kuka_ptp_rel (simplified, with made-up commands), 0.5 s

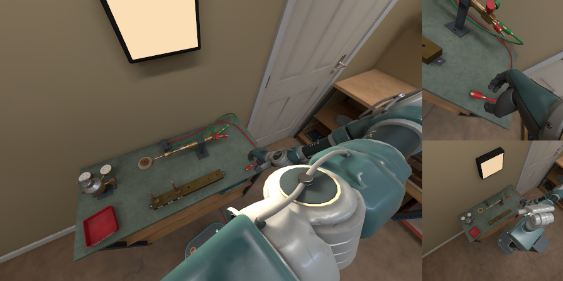R joints 57 96 -126 114 -32 -29 126, 252 -428 58, -2 1 -100, 98 -20 -2, 33, tips 15 23 125, 24 71 125, 7 70 125, -10 40 66, -21 39 59. Torso joints 881. Base. Head -35 55. Camera 109 -48 751, 47 -33 -82, -57 -82 0

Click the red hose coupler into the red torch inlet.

PTP_REL {A1 -2.08, A2 -7.80, A3 -3.28, A4 -4.19, A5 -5.69, A6 -6.47, A7 9.05}
GRIP(22.1)
SET_thumb({thumb_x -0.2, thumb_y 7.0, thumb_z 0.0})
SET_index({index_x 0.2, index_y -5.5, index_z 0.0})
SET_middle({middle_x -0.2, middle_y -5.3, middle_z 0.0})
